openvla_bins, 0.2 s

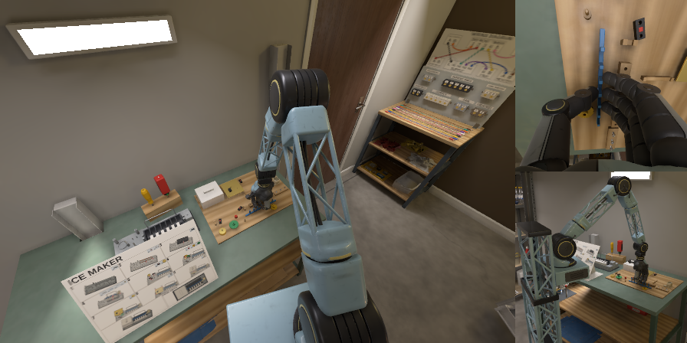R 20 181 1091, -5 68 73, -53 -64 56, 4, tips 0 -16 176, 30 10 178, 0 11 179, -30 11 178. Base. Camera 929, 0 -73 -69

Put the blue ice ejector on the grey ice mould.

128 128 128 128 128 128 0 128 139 123 128 123 126 128 123 126 128 126 126 128 128 128
